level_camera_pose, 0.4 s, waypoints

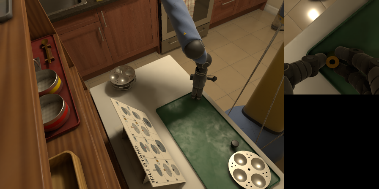R 225 883 660, 0 100 0, -29 0 -96, 11, tips 0 -20 176, 15 15 178, -15 14 178. Camera 912, -9 79 61, 99 11 0
R556721415500600500471500404011t500500500i500500500m500500500

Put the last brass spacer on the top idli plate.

R556720415500600500471500404000t500510496i500494498m500493497
